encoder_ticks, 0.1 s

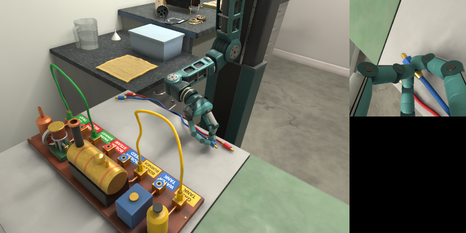R joints 11 -16 94 84 -94 75, 286 177 51, 10 71 -70, -4 -70 -71, 3, tips 0 2 141, 12 7 151, -12 7 150. Torso joints 833. Base. Camera 806 468 581, -59 -53 -61, -69 72 5
2174,1861,3115,3009,977,2897,3,0,2,141,12,7,151,-12,7,150,833,0,0,2048

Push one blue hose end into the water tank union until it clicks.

2121,1888,3182,2937,965,2948,18,0,3,141,-22,-10,122,22,-10,121,833,0,0,2048
